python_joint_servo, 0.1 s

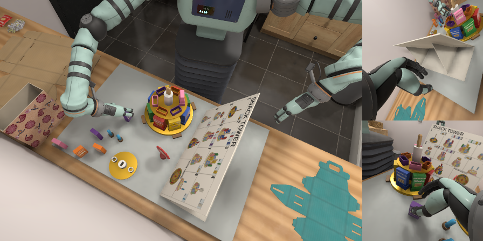R joints 62 53 -59 54 160 -112 -28, 486 -281 98, -49 7 -87, 14 99 -1, 34, tips 13 16 105, 20 62 105, 6 62 105. L joints 69 95 -62 116 119 -54 4, 460 289 240, 0 0 -100, -71 71 0, 25, tips 12 -21 104, 20 -58 105, 5 -58 105. Torso joints 266. Base. Camera 831 -10 825, -43 -5 -90, -20 98 4
right.servo_j([1.086, 0.921, -1.026, 0.935, 2.798, -1.953, -0.484])
right.gripper.move(0.034)
right.move_thumb(0.013, 0.016, 0.105)
right.move_index(0.020, 0.062, 0.105)
right.move_middle(0.006, 0.062, 0.105)
left.servo_j([1.198, 1.652, -1.090, 2.017, 2.076, -0.941, 0.076])
left.gripper.move(0.025)
left.move_thumb(0.012, -0.021, 0.104)
left.move_index(0.020, -0.058, 0.105)
left.move_middle(0.005, -0.058, 0.105)
torso.move(0.266)
base.move(0.000, 0.000, 0.000)

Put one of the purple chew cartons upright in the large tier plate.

right.servo_j([1.077, 0.909, -1.020, 0.914, 2.797, -1.954, -0.505])
right.gripper.move(0.024)
right.move_thumb(0.013, 0.023, 0.105)
right.move_index(0.020, 0.057, 0.105)
right.move_middle(0.006, 0.057, 0.105)
left.move_middle(0.005, -0.059, 0.105)
